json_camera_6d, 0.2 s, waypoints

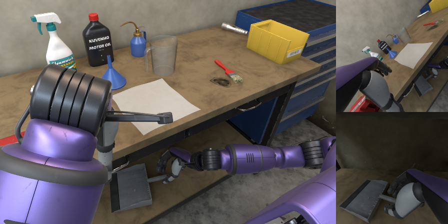R -24 337 1301, -52 74 42, -27 -61 74, 46, tips 26 46 218, 41 118 219, 11 118 219, -18 70 116, -38 68 104. L -175 80 642, -12 69 72, 26 72 -65, 168, tips 26 19 216, 37 -182 218, 7 -183 219, -22 -184 213, -49 -181 180. Camera 1221, 1 -77 -64
{"right": {"position": [-0.024, 0.337, 1.301], "rotation": [-0.809, -0.273, -0.521, -0.273, -0.611, 0.744], "gripper": 0.046, "thumb": [0.026, 0.046, 0.218], "index": [0.041, 0.118, 0.219], "middle": [0.011, 0.118, 0.219], "ring": [-0.018, 0.070, 0.116], "little": [-0.038, 0.068, 0.104]}, "left": {"position": [-0.175, 0.080, 0.642], "rotation": [0.958, -0.112, 0.264, 0.262, 0.717, -0.646], "gripper": 0.168, "thumb": [0.026, 0.019, 0.216], "index": [0.037, -0.182, 0.218], "middle": [0.007, -0.183, 0.219], "ring": [-0.022, -0.184, 0.213], "little": [-0.049, -0.181, 0.180]}}

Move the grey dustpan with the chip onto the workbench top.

{"right": {"position": [-0.038, 0.333, 1.323], "rotation": [-0.807, -0.294, -0.512, -0.238, -0.632, 0.738], "gripper": 0.046, "thumb": [0.026, 0.046, 0.217], "index": [0.041, 0.118, 0.219], "middle": [0.011, 0.118, 0.219], "ring": [-0.018, 0.070, 0.116], "little": [-0.037, 0.068, 0.105]}, "left": {"position": [-0.175, 0.080, 0.642], "rotation": [0.958, -0.112, 0.262, 0.261, 0.715, -0.648], "gripper": 0.168, "thumb": [0.026, 0.019, 0.216], "index": [0.037, -0.182, 0.218], "middle": [0.007, -0.183, 0.219], "ring": [-0.022, -0.184, 0.213], "little": [-0.049, -0.181, 0.180]}}
